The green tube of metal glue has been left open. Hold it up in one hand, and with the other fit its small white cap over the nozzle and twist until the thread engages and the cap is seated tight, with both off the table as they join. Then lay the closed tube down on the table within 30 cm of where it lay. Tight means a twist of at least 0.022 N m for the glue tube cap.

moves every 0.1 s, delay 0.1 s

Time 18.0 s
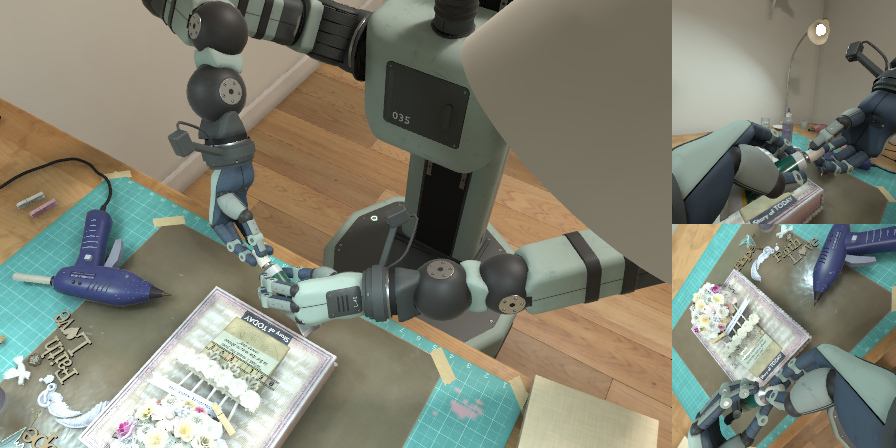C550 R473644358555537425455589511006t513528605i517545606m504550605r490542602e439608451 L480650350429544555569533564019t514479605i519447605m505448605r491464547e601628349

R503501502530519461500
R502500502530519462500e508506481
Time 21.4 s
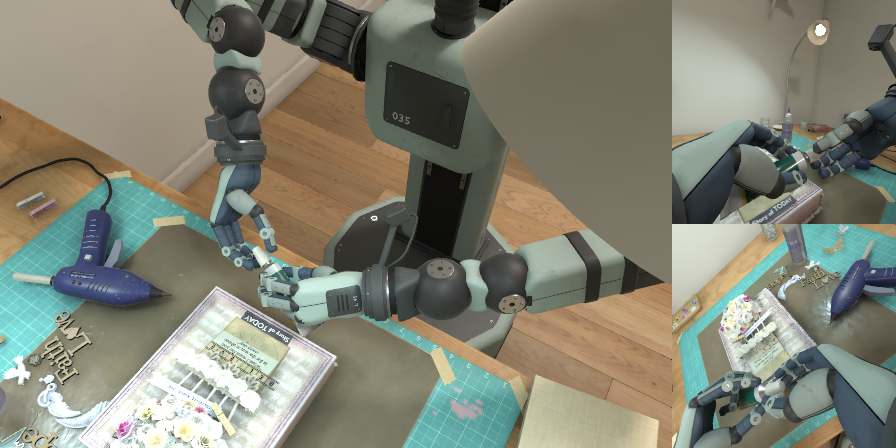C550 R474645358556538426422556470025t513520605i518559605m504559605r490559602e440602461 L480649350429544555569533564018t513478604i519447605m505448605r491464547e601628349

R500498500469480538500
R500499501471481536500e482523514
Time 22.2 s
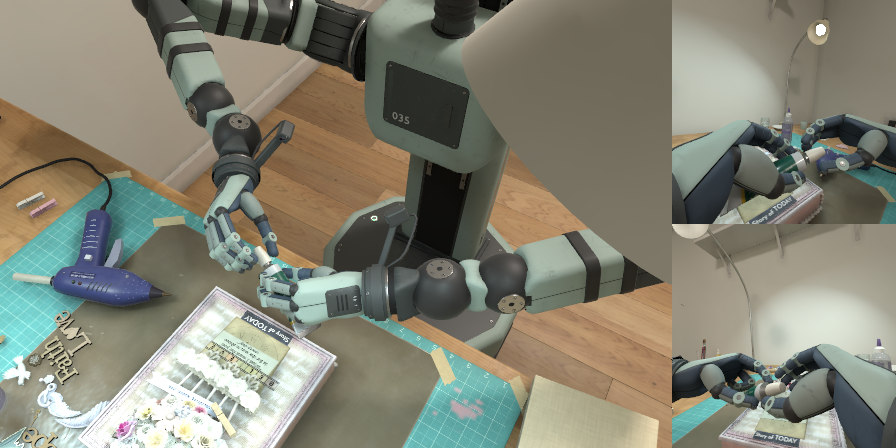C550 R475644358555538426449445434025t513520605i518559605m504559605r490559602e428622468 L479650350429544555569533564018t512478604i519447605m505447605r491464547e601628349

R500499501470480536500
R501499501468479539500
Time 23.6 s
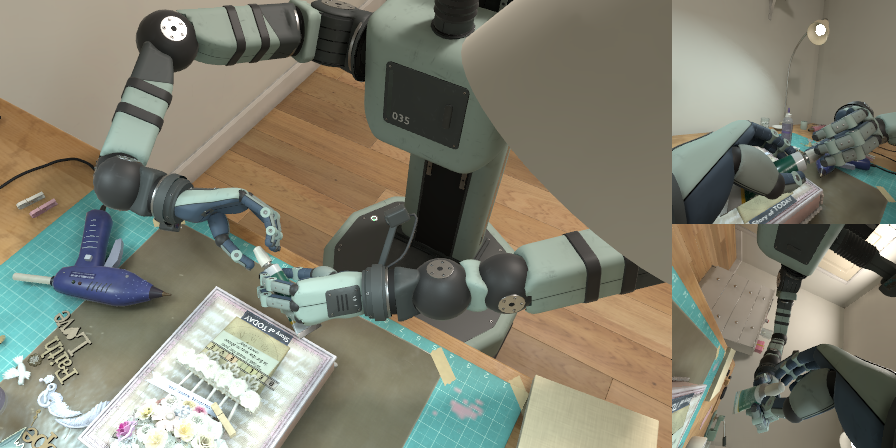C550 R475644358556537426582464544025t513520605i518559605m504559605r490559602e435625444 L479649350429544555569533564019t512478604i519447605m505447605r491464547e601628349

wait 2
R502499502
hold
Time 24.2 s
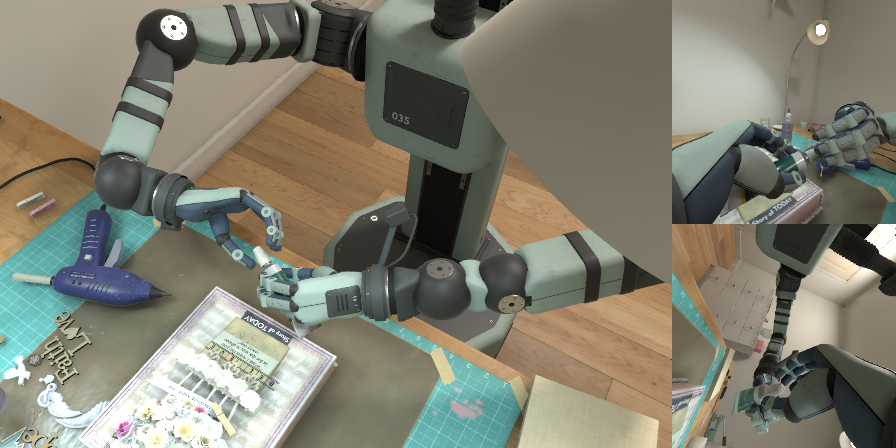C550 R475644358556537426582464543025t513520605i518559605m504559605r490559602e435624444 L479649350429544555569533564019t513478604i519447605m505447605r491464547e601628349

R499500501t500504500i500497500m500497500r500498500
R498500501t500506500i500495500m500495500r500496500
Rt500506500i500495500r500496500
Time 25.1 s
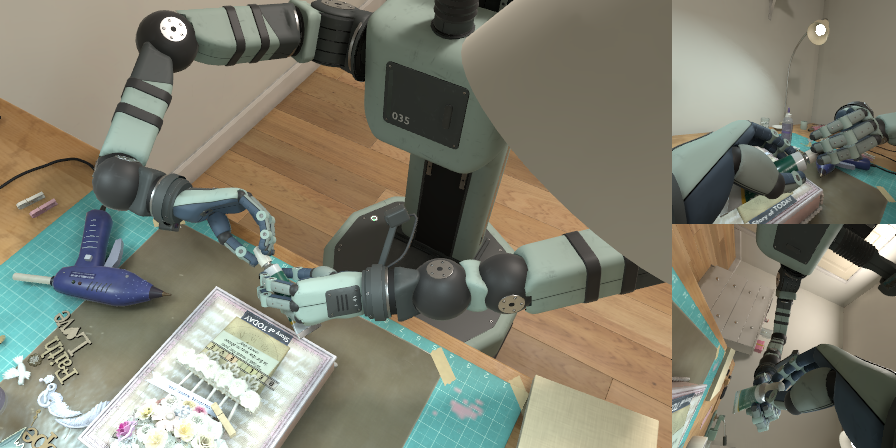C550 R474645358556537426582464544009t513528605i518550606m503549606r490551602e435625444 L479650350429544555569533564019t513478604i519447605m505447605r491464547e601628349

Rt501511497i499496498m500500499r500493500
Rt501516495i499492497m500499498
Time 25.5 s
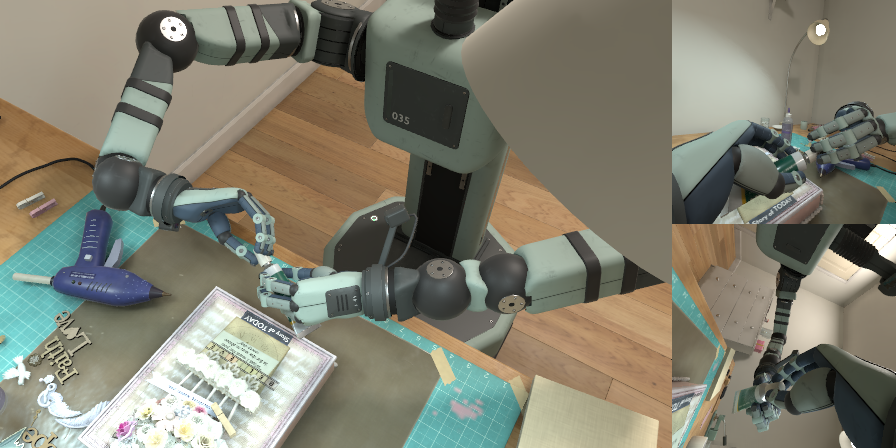C550 R474644358556537426582464543007t513530605i517550606m503549605r490544602e435625444 L479649350429544555569533564019t513478604i519447605m505447605r491464547e601628349

R501499502525516469500
R500499502531520461500i500492497
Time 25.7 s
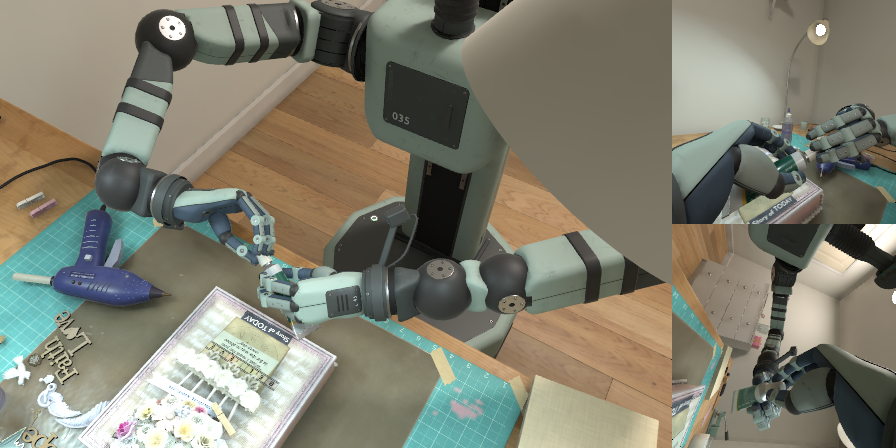C550 R474644358555538426581453536006t513530605i517550606m503549605r490543602e434626446 L480649350429544555569533564019t513478604i519447605m505447605r491464547e601628349

R500498501531521460500t501512496i500491497m501496498
R501498500531521460500t501514495m501495498
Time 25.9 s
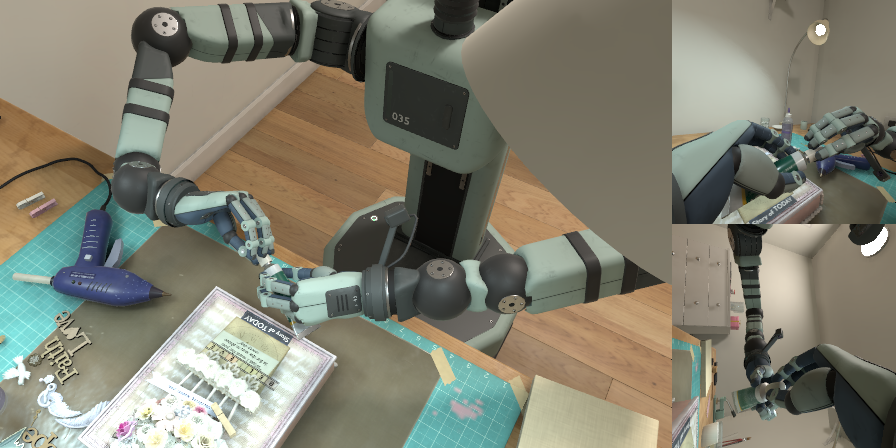C550 R474644358556538426560420504006t513530605i518549606m503549605r490543602e429628455 L479649350429544555569533564019t513478604i520447605m505447605r491464547e601628349

R500499500531521460500t501515495i499491497
R500499500532522460500
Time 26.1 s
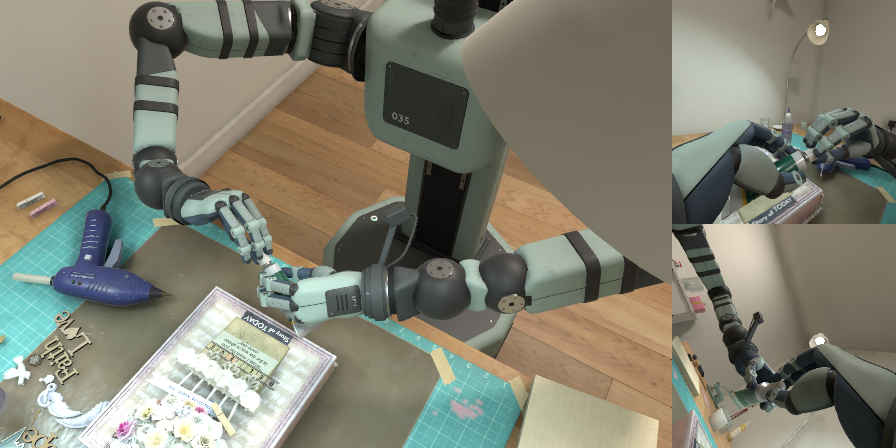C550 R474644358556538426532408477006t512530605i518549606m503549605r490543602e428629461 L479649350429544555569533564019t513478604i520447605m505447605r491464547e601628349

R499499499531522460500
R499499499532522460500
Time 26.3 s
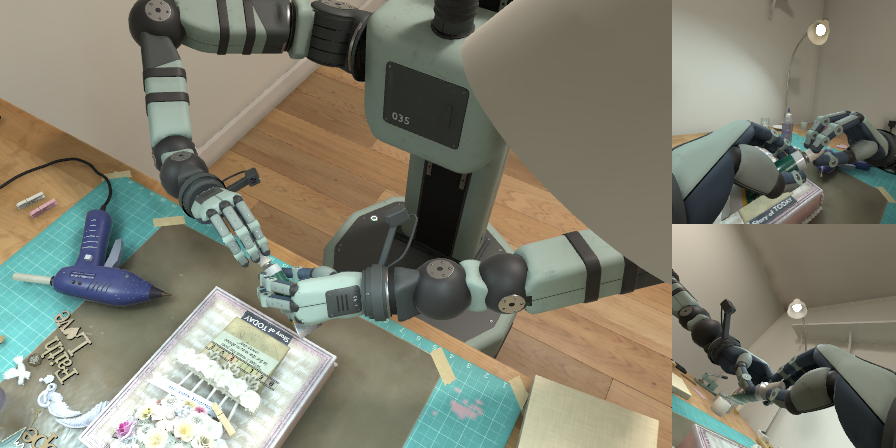C550 R474644358556538426498412453006t512530605i518549606m503549605r490543602e427628465 L479649350429544555569533564019t513478604i519447605m505447605r491464547e601628349

R499500500531521461500 Li499508498m500505499
R500499500528518465500e506479506 Lt501485495i499509497m500506498
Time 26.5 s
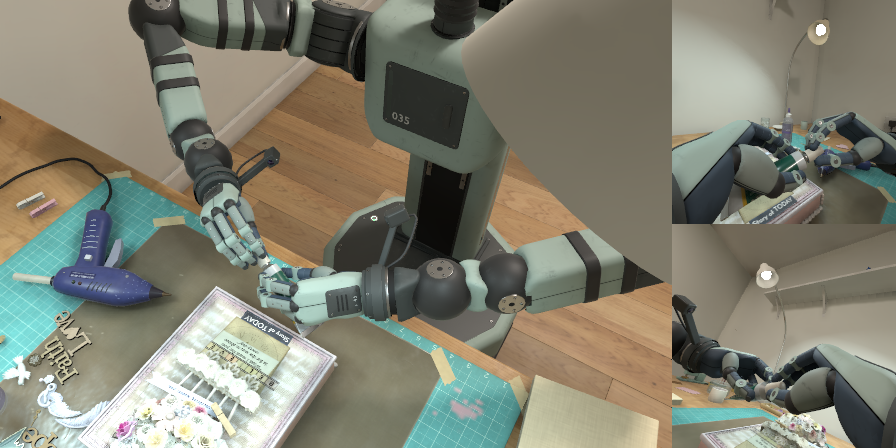C550 R474644358556538426465430438006t512530605i518549606m503549605r490543602e428624468 L479650350429544555569533564019t513478604i519446605m505447605r491464547e601628349

R500499499524516470500 Lt502483495i499510497m500507498
R500500499523515472500e512471497 Lt501485496m500506498
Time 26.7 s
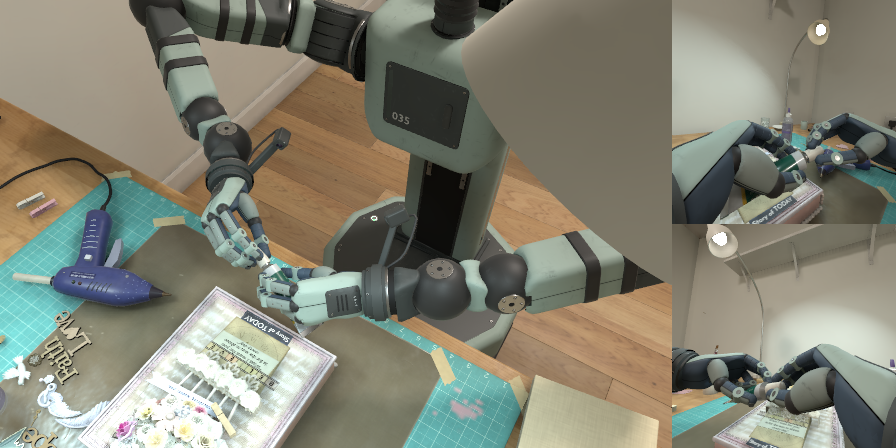C550 R474644358556537426442454433006t512530605i518549606m503549605r490543602e429619469 L479650350429544555569533564018t514477604i519446605m505447605r491464547e601628349

R500500500522515473500 Lt501484495m500507498
R500500500522515473500 Lt501483495i499511497m500507497
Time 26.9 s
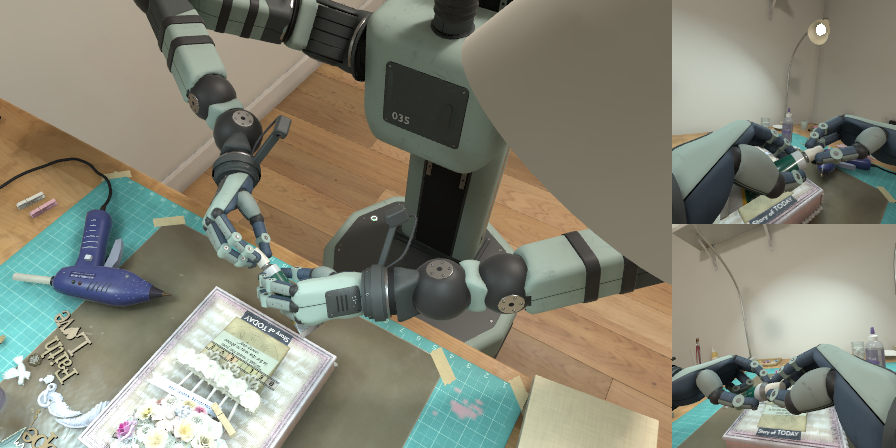C550 R474644358556537426431472433006t512530605i518549606m503549605r490543602e430615469 L479650350429544555569533564018t514477604i520446605m505447605r491464547e601628349

R499500500524516471500
R499500500528518467500
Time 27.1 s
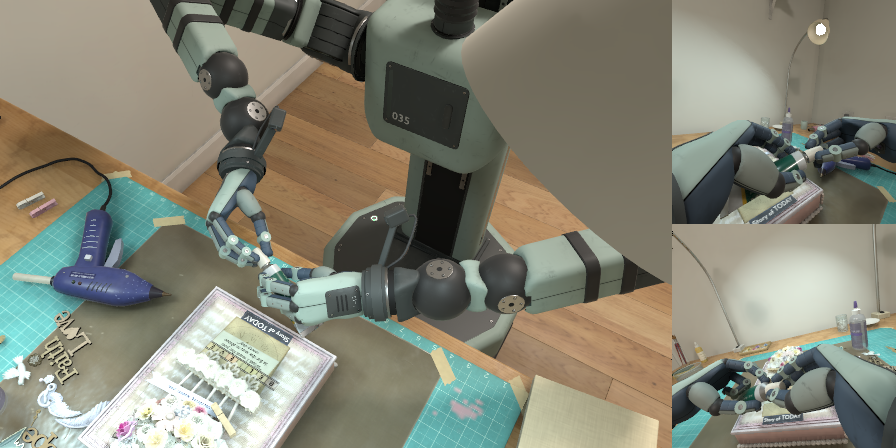C550 R474644358556537426420504441006t512530605i518549606m503549605r490543602e437605466 L479650350429544555569533564018t514477604i520446606m506447605r491464547e600628349

R499501500530520463500 Lm499507497
R500501500532521460500
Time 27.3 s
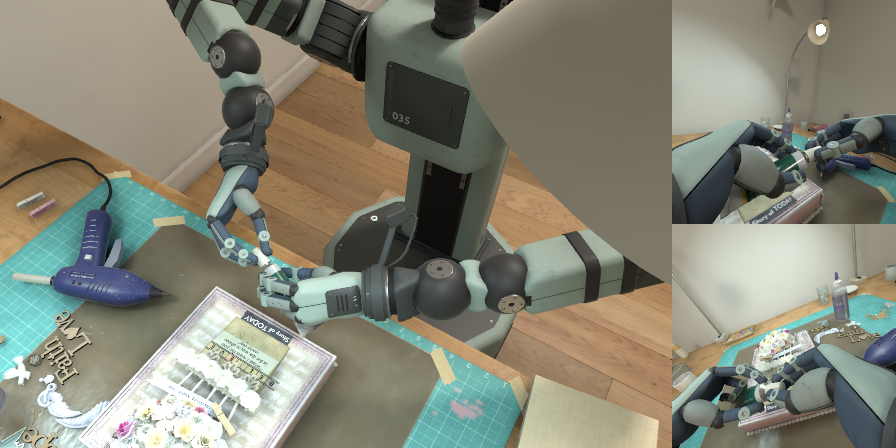C550 R474644358556537426418535455006t512530605i518549606m503548605r490543602e441599464 L479650350429544555569533564018t514477604i520446606m506447605r491464547e600628349

R500501501533521460500
R500501501533521460500
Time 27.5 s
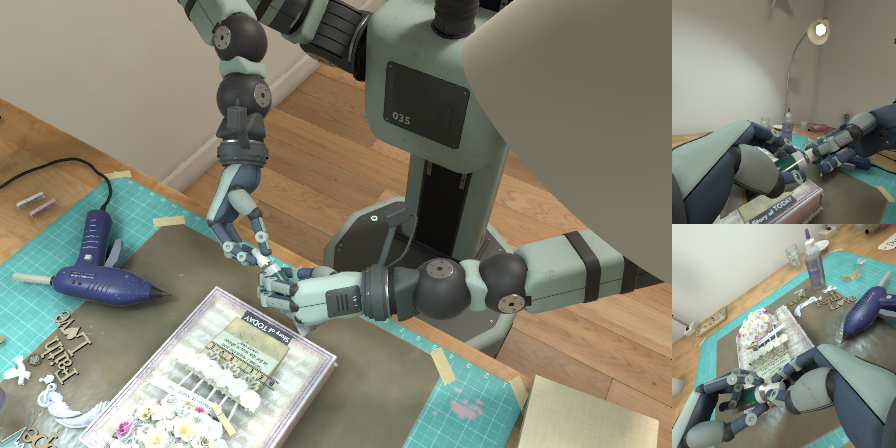C550 R474644358556536425424559473006t512530605i518549606m503548605r490543602e442598462 L479650350429544555569533564018t514477604i520447606m505447605r491464547e600628349

R501501501533521459500
R501501501533520459500
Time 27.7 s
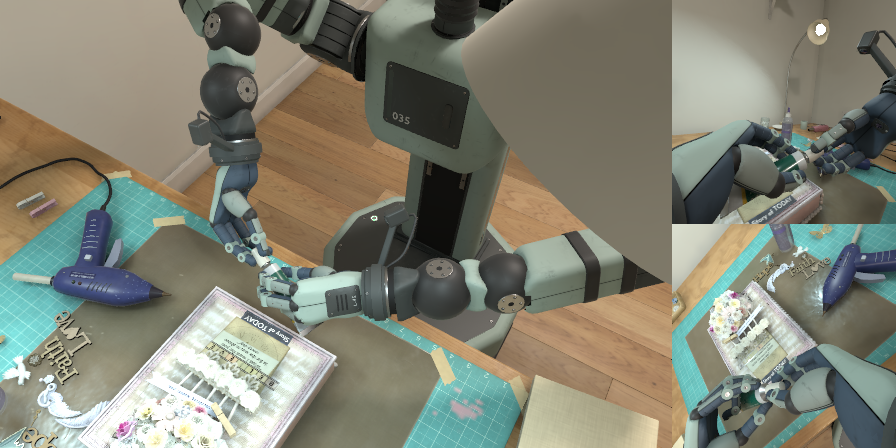C550 R474644358555537425444583500006t512530605i518549606m503548605r490543602e444597459 L479650350429544555569533564018t514478604i520447606m505447605r491464547e600628349

R501501502533520458500
R502501502532520458500 Lt501484495i498509497m500506498
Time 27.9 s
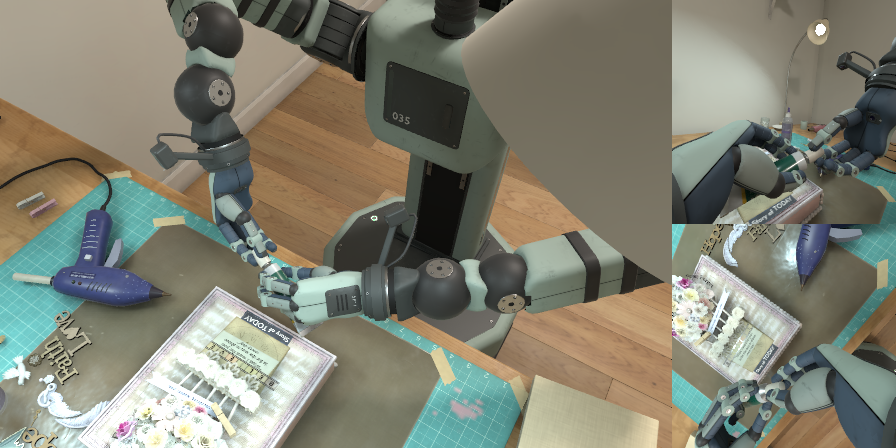C550 R474645358555537425473593527006t512530605i518549606m503549605r490543602e445599454 L479650350429544555569533564018t513478604i520447606m505447605r491464547e600628349

R502500501532520459500 Lt501487497i499507498m500504499
R502500501532520460500t503515495 Lt501485496i499508497m500505498
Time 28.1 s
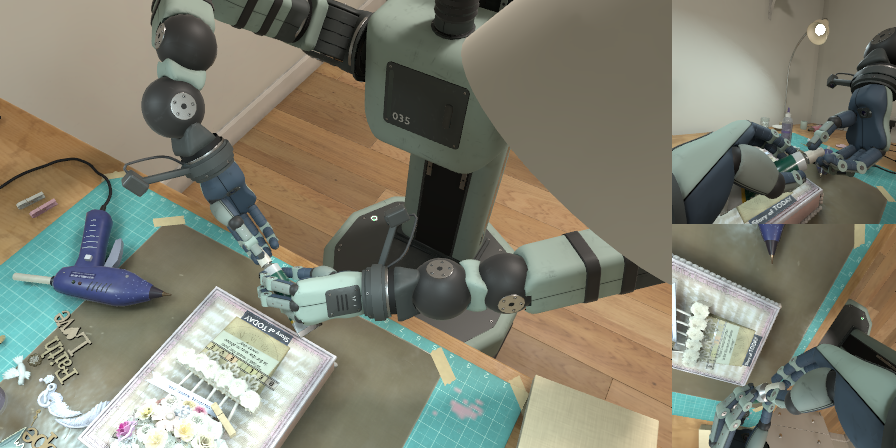C550 R474645358555537425517583553006t511530605i518549606m503549605r490543602e443606446 L479650350429544555570533564018t513478604i520447606m505447605r491464547e601628349

R501500502529518463500 Lt501487497i499507498r500500499
R501500502517511477500
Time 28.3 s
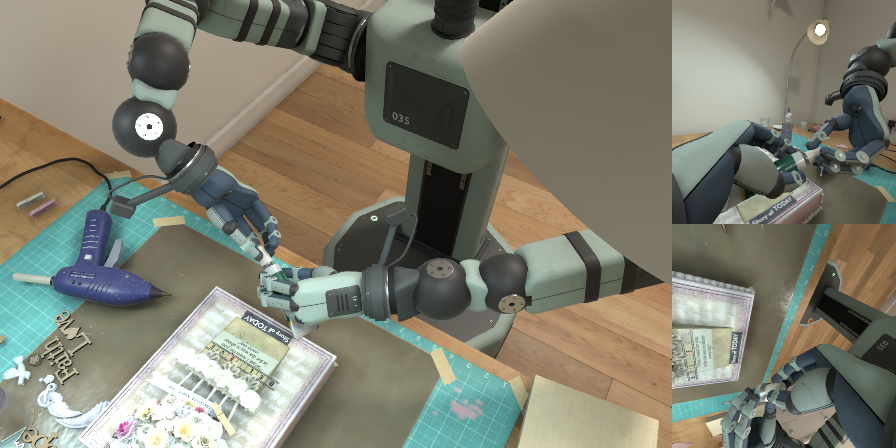C550 R474645358555538425540566563006t510530605i518549606m503549606r490543602e442609444 L480650350429544555570533564018t513478604i520447606m505447606r491464547e601628349

Rt507515494m500493496 Lt502485496i499508497m500506497
R502499502500500499500t506513496i500496499 Lt502487497i499507498m500505498
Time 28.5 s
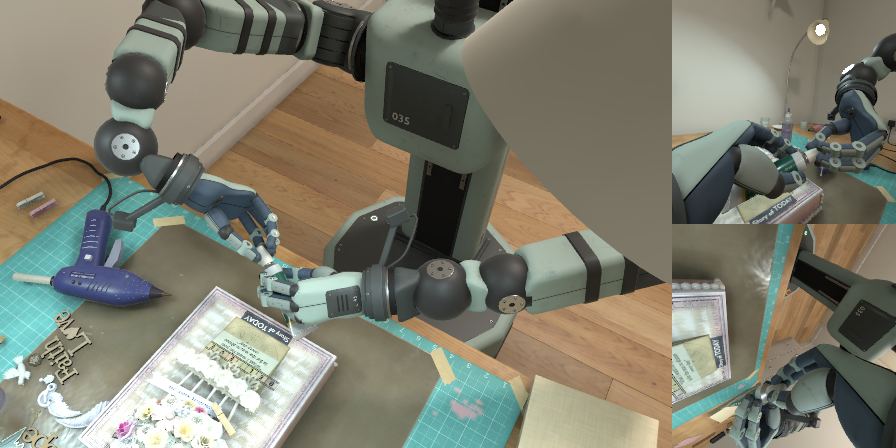C550 R474645358555538426558546567006t510530605i518546605m503551606r490543602e440615443 L479650350429544555570533564019t513478604i520447606m505447606r491464547e601628349

R501499501t505512496i500498499m501493497
Rt504513496i500497499
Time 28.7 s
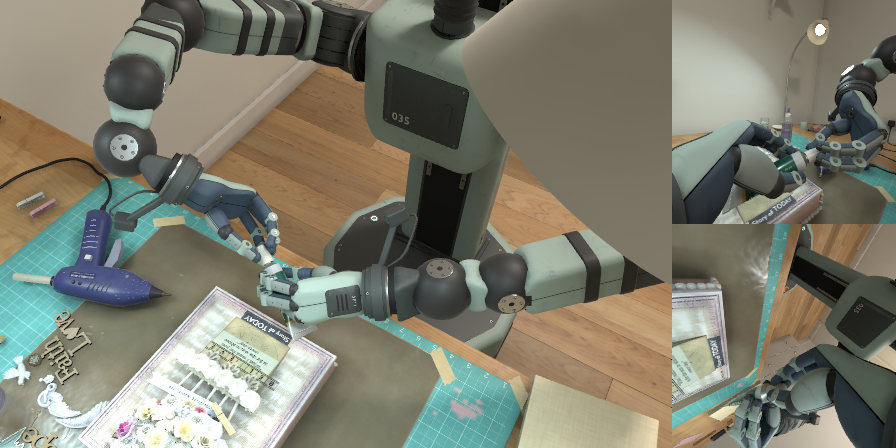C550 R474645358555537426558546567005t512530605i518546605m503550605r490543602e440615443 L480649351429544555570533564018t513478605i520447605m506447606r491464546e601628349

Rt504514495i499496498m501492497
Rt503510497i499496499m500494498
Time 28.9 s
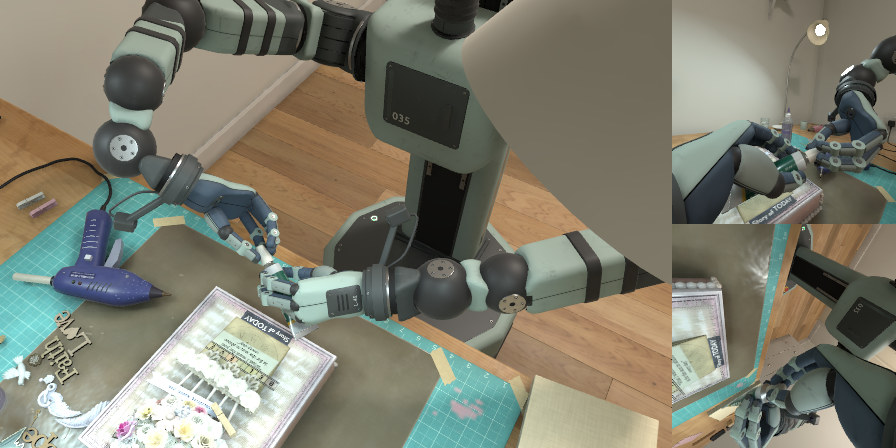C550 R474645358556537426558546567006t512530605i518547605m504551606r490543602e440615443 L480649350429544555570533564019t513478605i520447606m506447606r491464546e601628349

Rt501503499i500499499m500498499
Rt500499500i500501500m500500499
